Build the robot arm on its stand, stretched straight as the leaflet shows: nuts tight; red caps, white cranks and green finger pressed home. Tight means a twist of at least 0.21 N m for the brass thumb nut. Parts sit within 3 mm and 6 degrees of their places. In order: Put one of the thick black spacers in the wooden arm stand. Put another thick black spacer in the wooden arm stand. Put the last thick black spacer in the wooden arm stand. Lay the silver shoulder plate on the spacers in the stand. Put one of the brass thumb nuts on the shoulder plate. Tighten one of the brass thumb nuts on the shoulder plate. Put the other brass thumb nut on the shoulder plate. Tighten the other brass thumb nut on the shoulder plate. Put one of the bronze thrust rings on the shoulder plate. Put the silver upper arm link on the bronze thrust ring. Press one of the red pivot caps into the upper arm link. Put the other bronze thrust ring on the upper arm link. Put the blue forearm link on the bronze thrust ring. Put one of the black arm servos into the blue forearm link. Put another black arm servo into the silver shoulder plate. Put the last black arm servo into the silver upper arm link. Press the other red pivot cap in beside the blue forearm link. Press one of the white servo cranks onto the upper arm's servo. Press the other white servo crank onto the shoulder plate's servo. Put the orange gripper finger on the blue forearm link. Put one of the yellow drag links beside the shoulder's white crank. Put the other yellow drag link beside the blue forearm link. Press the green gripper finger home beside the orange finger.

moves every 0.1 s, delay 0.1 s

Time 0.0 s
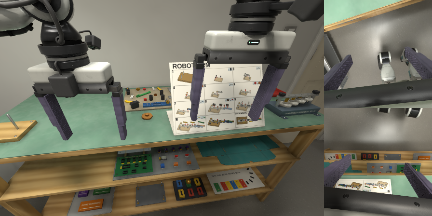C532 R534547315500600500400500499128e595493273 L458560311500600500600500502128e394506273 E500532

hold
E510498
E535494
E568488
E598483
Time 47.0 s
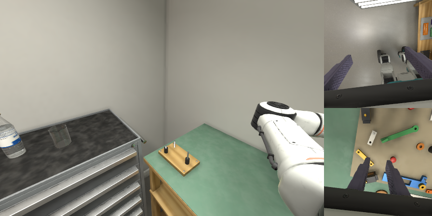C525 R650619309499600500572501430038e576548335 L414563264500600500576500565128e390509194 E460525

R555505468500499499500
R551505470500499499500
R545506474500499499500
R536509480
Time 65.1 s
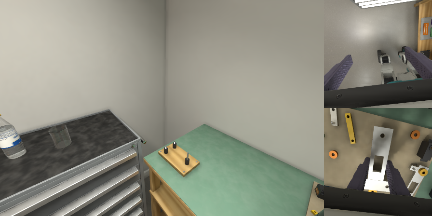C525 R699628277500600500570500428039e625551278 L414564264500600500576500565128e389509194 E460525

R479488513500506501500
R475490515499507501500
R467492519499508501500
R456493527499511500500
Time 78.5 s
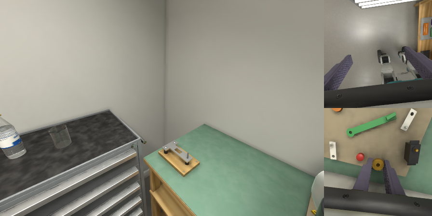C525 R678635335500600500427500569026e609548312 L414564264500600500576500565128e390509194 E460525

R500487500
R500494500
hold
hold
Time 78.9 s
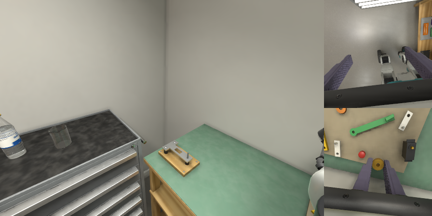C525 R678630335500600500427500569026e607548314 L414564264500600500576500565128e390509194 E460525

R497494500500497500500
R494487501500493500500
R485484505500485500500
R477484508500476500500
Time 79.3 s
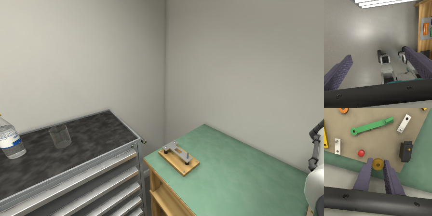C525 R676626335500600500422500563026e604548317 L414564265500600500576500565128e390509194 E460525

R471486511500470500500
R468489511500466500500
R467492511499465500500
R467494511499465501500
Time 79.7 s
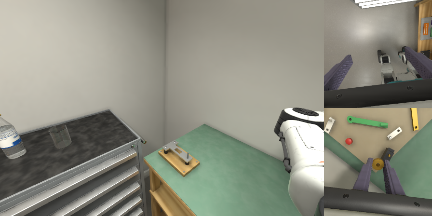C525 R663621340501600501402501520026e590550328 L414564264500600500576500565128e390509194 E460525

R467497512499465501500
R467498511500465501500
R467497511500465500500e468505511
R468497511499466500500
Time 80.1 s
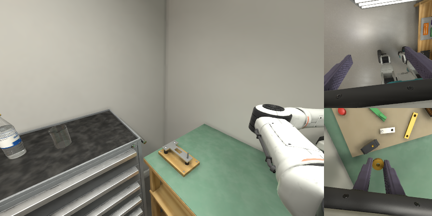C525 R648619345500600501405500468026e575550335 L414564264500600500576500565128e390509194 E460525

R468498511499466500500
R467498511500465501500
R467497512500465501500
R467497512499465500500
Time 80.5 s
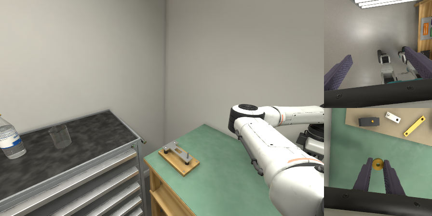C525 R634618350500600501434501425026e561552339 L414564264500600500576500565128e390509194 E460525

R468498511499465500500e470504502
R468498511500466501500e471505500
R468497511500466501500
R467497512500465500500
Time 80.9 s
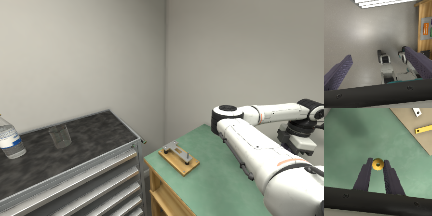C525 R619617354500600500481500402026e547553340 L414564264500600500576500565128e390509194 E460525

R467498512500465500500
R467498511500466501500
R468497511499466501500
R468497512500465500500
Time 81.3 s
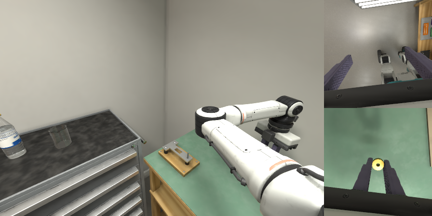C525 R605616359500600500534500406026e534553338 L414564264500600500576500565128e390509194 E460525

R467497512500465500500e475504493
R467497511500466500500
R468498511500466501500
R468498512500465501500
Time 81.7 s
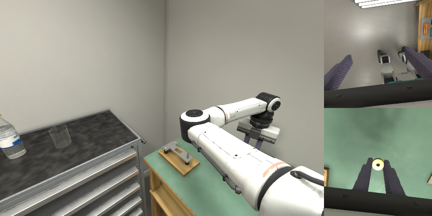C525 R590614364500600500577500436026e523555335 L414564264500600500576500565128e390509194 E460525

R468497512500465500500
R467497511500466500500
R467497511500466501500
R467497512500465501500
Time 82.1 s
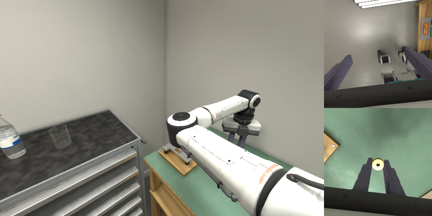C525 R576613369500600500599500484026e513555331 L414564264500600500576500565128e390509194 E460525

R468497512500465500500
R468498512500466500500
R467498511500466501500
R467497511500466501500
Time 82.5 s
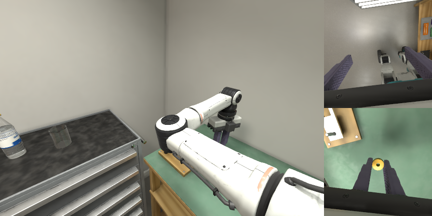C525 R562612374500600500593500536026e506555326 L414564264500600500576500565128e390509194 E460525

R468497512500466500500e488502491
R468497512500465500500e489504490
R467498511500465501500
R468498511500466501500
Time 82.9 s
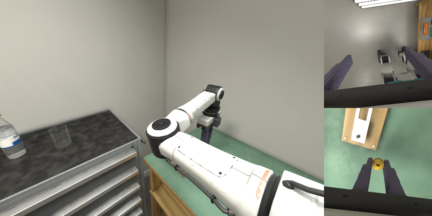C525 R547611379500600500562500579026e500555322 L414564264500600500576500565128e390509194 E460525

R468498512501466500500
R467498512501466500500
R467499511500466500500
R468501511500465501500
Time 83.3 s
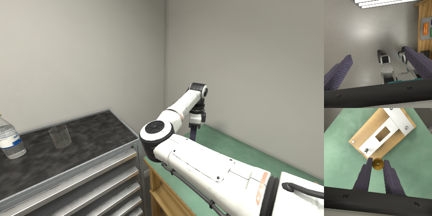C525 R533610384500600500514500599026e497555319 L414564265500600500576500565128e390509194 E460525

R468503512500465501500
R468505512500466500500
R468507512501466500500
R468508511501466501500
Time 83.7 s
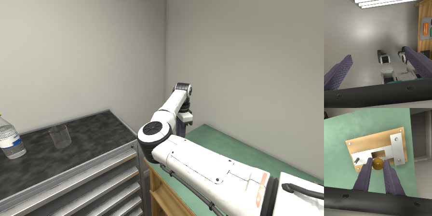C525 R518612389501600499462501592026e496555318 L414564264500600500576500565128e390509194 E460525

R470509510500469501500
R474510509500473500500
R480513508501478500500
R485515506501484501500
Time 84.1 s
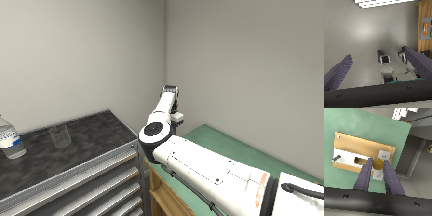C525 R506616393501600500425501566026e496556318 L414564264500600500576500565128e390509194 E460525

R492514503500492501500
R498510501500497500500
R500506500
hold
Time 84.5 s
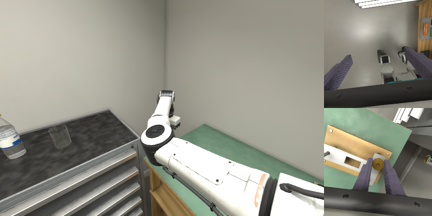C525 R503622394500600500418500557026e497558319 L414564264500600500576500565128e390509194 E460525

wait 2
R500500500
R499501500
R499503500
R500504500
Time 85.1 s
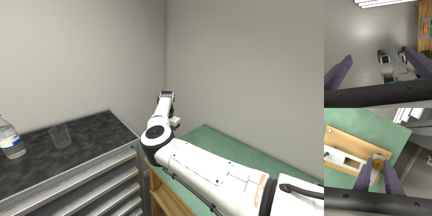C525 R503622394500600500418500557026e497558319 L414564264500600500576500565128e390509194 E460525

R500505500
R500505500
hold
hold
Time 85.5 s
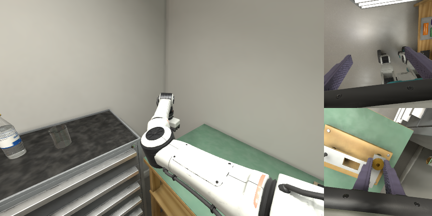C525 R503624394500600500418500557026e497560319 L414564264500600500576500565128e390509194 E460525

R500501500500508500500
R500501500500518500500
R500501500500534500500
R500501500500547500500
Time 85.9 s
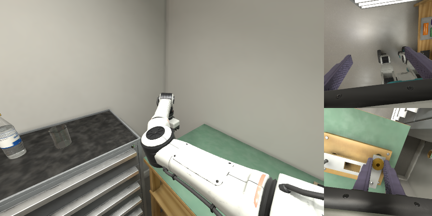C525 R503624394501600500431500572026e497559319 L414564265500600500576500565128e390509195 E460525

R499501500500553501500
R499501500500555500500
R499501500500555500500
R499501501500555500500
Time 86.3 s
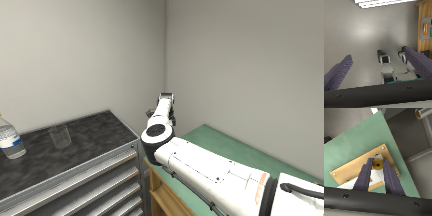C525 R503624394501600500504500600026e497558319 L414564265500600500576500565128e389509195 E460525

R499501501500555500500
R499501501501555500500
R500501501501555500500
R500501501501555500500
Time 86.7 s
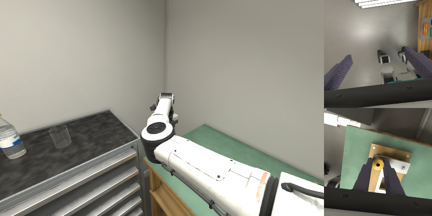C525 R503624394500600499577500564026e497556319 L414564265500600500576500565128e390509195 E460525

R500501501501555500500
R500501501501555500500
R500501501500555500500
R500501501500555500500
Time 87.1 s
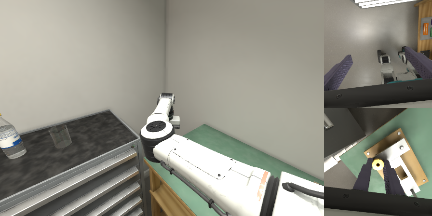C525 R503625394500600500599500486026e497555319 L414564265500600500576500565128e390509195 E460525

R500501501500555500500
R500501501500555500500
R500501501500555499500
R501501501500555499500
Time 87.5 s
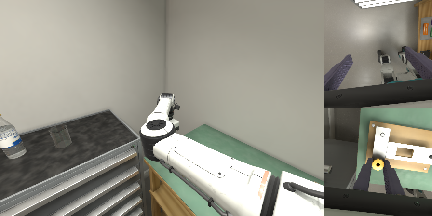C525 R503625394500600500556500417026e496554319 L414564265500600500576500565128e390509195 E460525

R501501501500555500500
R501501501500555500500
R501501501500555500500
R501501501500555500500
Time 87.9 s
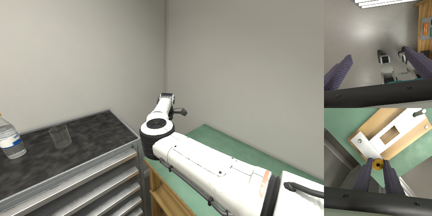C525 R503625394500600500477500403026e496553319 L414564265500600500576500565128e390509195 E460525

R501501500500555500500
R501501500500555500500
R500501500500555500500
R500501500500551500500
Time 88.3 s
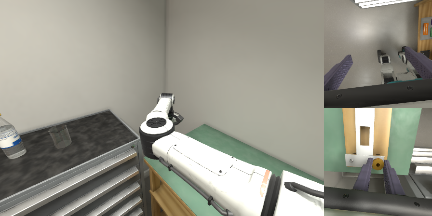C525 R503625394500600500412500452026e496553319 L414564265500600500576500565128e390509194 E460525

R500501500500532500500
hold
R500501500500502500500
hold
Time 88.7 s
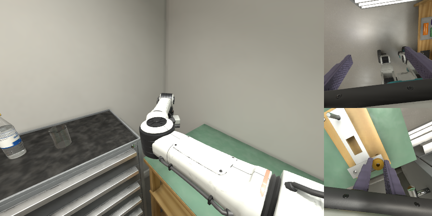C525 R503625394500600501401500489026e496552319 L414564265500600500576500565128e390509195 E460525

hold
R500501500500499500510
R500501500500500500508
hold
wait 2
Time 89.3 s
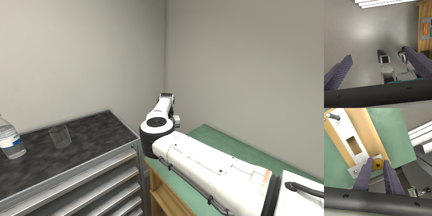C525 R503625394500600500401500489030e496552319 L414564265500600500576500565128e390509194 E460525

hold
R500499500500496500500
R500499500500477500500
R500500500500456500500
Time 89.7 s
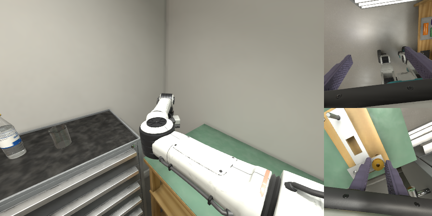C525 R503625394500600500401500487034e496553319 L414564264500600500576500565128e390509194 E460525

R500500500500447500500
R500500500500446500500
R500500500500446500500
R500500500500446500500
